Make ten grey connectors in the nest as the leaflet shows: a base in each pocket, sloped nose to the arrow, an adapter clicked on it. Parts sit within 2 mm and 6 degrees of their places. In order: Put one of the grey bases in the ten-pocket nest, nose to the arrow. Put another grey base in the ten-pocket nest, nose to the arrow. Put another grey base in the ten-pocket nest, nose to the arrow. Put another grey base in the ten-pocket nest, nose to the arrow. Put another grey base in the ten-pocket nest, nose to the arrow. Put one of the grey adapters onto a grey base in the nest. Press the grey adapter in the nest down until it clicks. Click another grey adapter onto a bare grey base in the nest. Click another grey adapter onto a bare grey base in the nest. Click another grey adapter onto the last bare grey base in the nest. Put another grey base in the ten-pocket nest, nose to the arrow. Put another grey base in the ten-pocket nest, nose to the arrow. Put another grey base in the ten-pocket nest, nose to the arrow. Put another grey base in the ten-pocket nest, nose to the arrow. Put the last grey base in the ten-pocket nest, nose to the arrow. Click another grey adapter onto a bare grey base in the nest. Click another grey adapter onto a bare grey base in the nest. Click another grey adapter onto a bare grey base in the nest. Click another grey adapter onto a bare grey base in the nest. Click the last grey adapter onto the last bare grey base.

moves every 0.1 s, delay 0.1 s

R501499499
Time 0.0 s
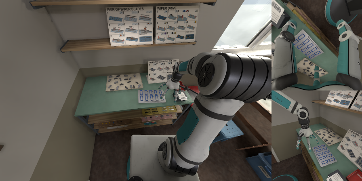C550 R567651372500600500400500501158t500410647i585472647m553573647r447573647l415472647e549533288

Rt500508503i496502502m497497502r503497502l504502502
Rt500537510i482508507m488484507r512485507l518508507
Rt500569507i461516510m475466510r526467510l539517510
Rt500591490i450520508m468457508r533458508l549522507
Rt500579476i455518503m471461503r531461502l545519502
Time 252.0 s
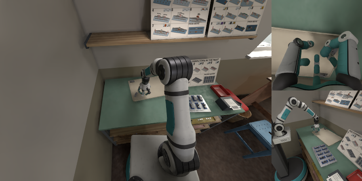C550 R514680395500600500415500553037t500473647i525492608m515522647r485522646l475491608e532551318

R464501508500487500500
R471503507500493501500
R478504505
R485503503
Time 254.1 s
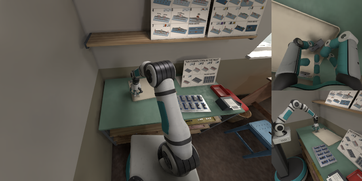C550 R496687399500600500407500538037t500473647i525492608m515522647r485522646l475491608e521560324

R500510499
R501506499
R501502499
hold
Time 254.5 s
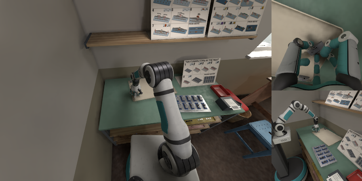C550 R496691400500600500407500538037t500473647i525492608m515522647r485522646l475491608e521562325

hold
Rt500508500m495493500r505493501
hold
Rt500507500m495492500r505493500
Rr503495499
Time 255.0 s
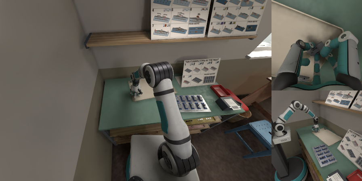C550 R496691399500600500407500538025t500480647i525492608m512517647r488517648l475491608e521562326

Rt500503499m497496499r503496499
Rt500504499m497495498r504494498
Rt500506498m496493497r504493497
Rt500507497m496492496r505492496
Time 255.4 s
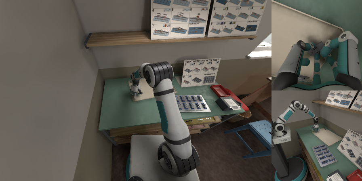C550 R496691399500600500407500538020t500480648i525492608m510514647r491514647l475491608e521562326

Rt500509496r503492496
Rt500510494m497493496
hold
hold
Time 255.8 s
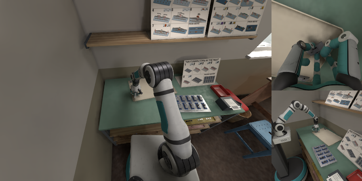C550 R496691399500600500407500538018t500480648i525492608m509513647r491513647l475491608e521562326

R501488499
R503478499500501500500
R512474497500505500500
R524477494500511500500
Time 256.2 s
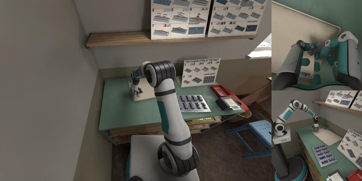C550 R496686399500600500408500539018t500480647i525492608m509513647r491513647l475491608e521560324

R537483491500517501500
R548491488500522501500
R557496487500529500500
R562497486500534499500
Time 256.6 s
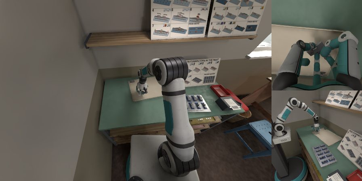C550 R513680396499600500422499563018t500480647i525492608m509513647r491513647l475491608e529553319

R563498484499536500500
R564499484499537500500
R564500485500537499500
R564500485500536499500
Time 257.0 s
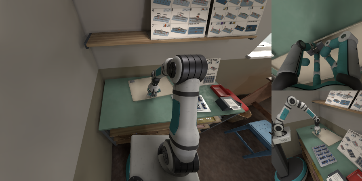C550 R540680389499600500466500594018t500480647i525492608m509513647r491513647l475491608e541548315

R563499484500536500500
R563499484500536500500
R564499485500536499500
R564499485499536499500
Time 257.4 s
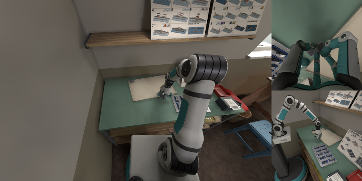C550 R567680383499600500520500598018t500480647i525492608m509513647r491513647l475491608e552546312

R563499485499536499500
R563499485500536499500
R563499485500536499500
R563499484500536499500
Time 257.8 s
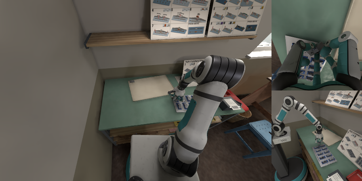C550 R595680377499600500568500574018t500480647i525492608m509513647r491513647l475491608e563547310

R563499485500537499500
R562499485500536499500
R559500485499531500500
R555500487500525500500
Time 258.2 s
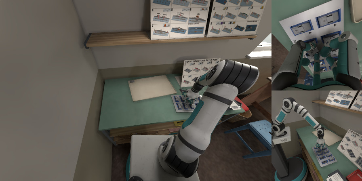C550 R621680371499600500596501528018t500480647i525492608m509513647r491513647l475491608e575550308

R548501489500519499500
R540501490500514499500
R532502491500507499500
R525503493500502499500
